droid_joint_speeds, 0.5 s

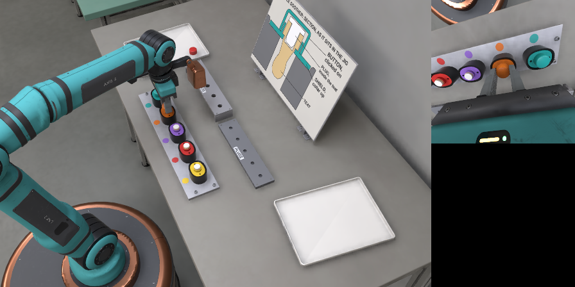R joints -43 -18 121 0 77 27, 355 273 921, 0 0 -100, -27 96 0, 27. Camera 407 -778 2003, 6 63 -78, 99 -13 -4

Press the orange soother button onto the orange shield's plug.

[0.00, 0.01, 0.04, 0.00, -0.05, 0.00, 1.00]
